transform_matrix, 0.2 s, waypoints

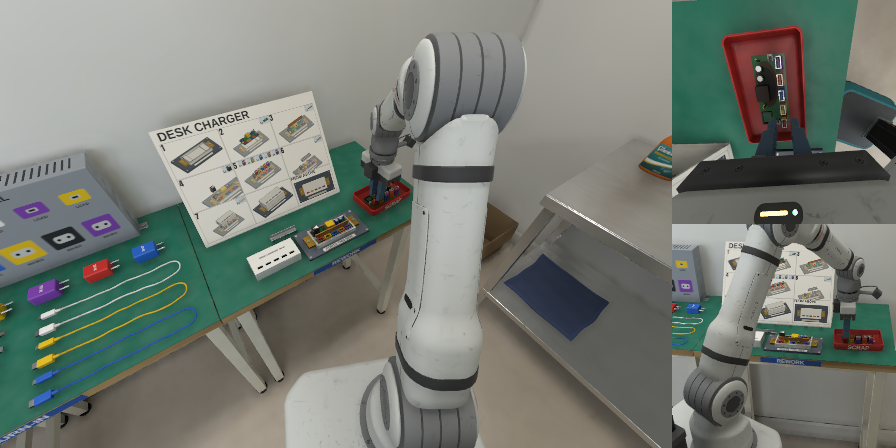R 585 -76 851, 1 0 -100, -90 -44 -1, 19. Camera 1 138 1390, 66 -11 -74, -16 -99 0
matrix: 0.440 -0.898 0.013 0.585 -0.898 -0.440 0.003 -0.076 0.003 -0.013 -1.000 0.851; gripper: 0.019

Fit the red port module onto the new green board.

matrix: 0.440 -0.898 0.012 0.584 -0.898 -0.440 0.003 -0.075 0.003 -0.012 -1.000 0.841
